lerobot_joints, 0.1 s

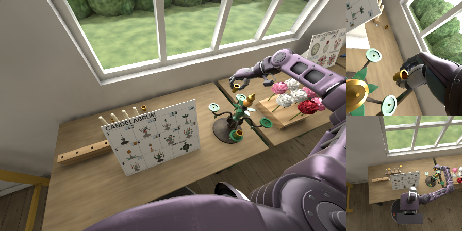R joints 83 73 -89 75 115 -54 -56, 518 -410 275, 8 -8 -99, 70 71 0, 22, tips 12 22 105, 20 56 105, 5 58 105, -8 36 47, -18 35 43. Torso joints 787. Base. Camera 121 -17 697, 56 -11 -82, -19 -98 0
{"j1.pos": 83.0, "j2.pos": 73.4, "j3.pos": -89.3, "j4.pos": 75.1, "j5.pos": 114.8, "j6.pos": -54.4, "j7.pos": -55.6, "grip.pos": 28, "thumb_x.pos": 12.4, "thumb_y.pos": 21.8, "thumb_z.pos": 104.6, "index_x.pos": 20.0, "index_y.pos": 56.1, "index_z.pos": 105.1, "middle_x.pos": 4.5, "middle_y.pos": 57.6, "middle_z.pos": 105.0, "ring_x.pos": -8.1, "ring_y.pos": 36.1, "ring_z.pos": 46.8, "little_x.pos": -18.4, "little_y.pos": 35.1, "little_z.pos": 42.5, "t1.pos": 786.7, "forward.pos": 0.0, "left.pos": 0.0, "turn_left.pos": 0.0}

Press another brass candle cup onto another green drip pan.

{"j1.pos": 79.0, "j2.pos": 70.3, "j3.pos": -87.1, "j4.pos": 60.5, "j5.pos": 120.2, "j6.pos": -57.2, "j7.pos": -66.7, "grip.pos": 10, "thumb_x.pos": 13.4, "thumb_y.pos": 32.9, "thumb_z.pos": 101.7, "index_x.pos": 19.2, "index_y.pos": 50.8, "index_z.pos": 103.9, "middle_x.pos": 4.5, "middle_y.pos": 51.2, "middle_z.pos": 103.1, "ring_x.pos": -8.2, "ring_y.pos": 36.2, "ring_z.pos": 46.6, "little_x.pos": -18.2, "little_y.pos": 35.2, "little_z.pos": 42.5, "t1.pos": 786.7, "forward.pos": -0.1, "left.pos": 0.0, "turn_left.pos": 0.0}
